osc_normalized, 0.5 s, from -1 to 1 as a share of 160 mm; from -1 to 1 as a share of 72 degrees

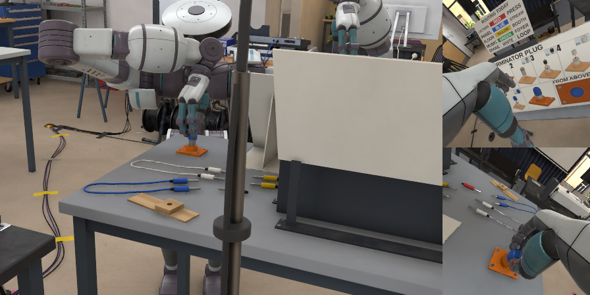R 559 11 68, 7 -1 -100, 88 -47 7, 16, tips 20 41 153, 35 78 155, 9 77 154. L 500 448 288, 1 0 -100, -100 0 -1, 119, tips 22 14 152, 30 -130 154, 6 -130 154. Base. Camera 2045 74 515, -95 2 -32, 0 100 3

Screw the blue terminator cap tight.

[0.045, -0.027, 0.025, 0.038, 0.051, -0.158, 0.94, -0.024, -0.172, 0.062, 0.020, 0.107, 0.032, 0.005, 0.094, 0.038, 0.000, 0.000, 0.000, 0.000, 0.000, 0.000, -1.00, 0.000, 0.000, 0.000, 0.000, 0.000, 0.000, 0.000, 0.000, 0.000, 0.000, 0.000, 0.000]
